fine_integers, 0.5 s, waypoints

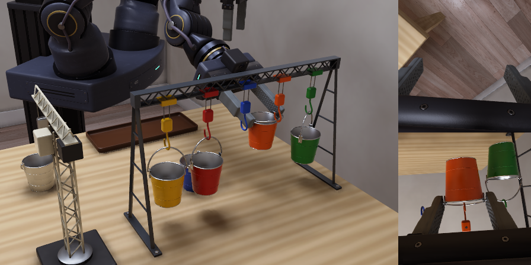R 603 -473 128, 76 -50 -42, 54 84 0, 56. L 442 -63 157, 0 0 -100, 0 100 0, 110. Camera 724 -1144 426, -29 85 -44, 94 33 2
60335,-47334,12767,5746,19377,-3678,5586,44185,-6272,15675,7,-31401,-17,11000

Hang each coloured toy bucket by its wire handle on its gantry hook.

61635,-48469,10694,6044,20301,-3449,5286,44187,-6278,15674,9,-31411,-7,11000
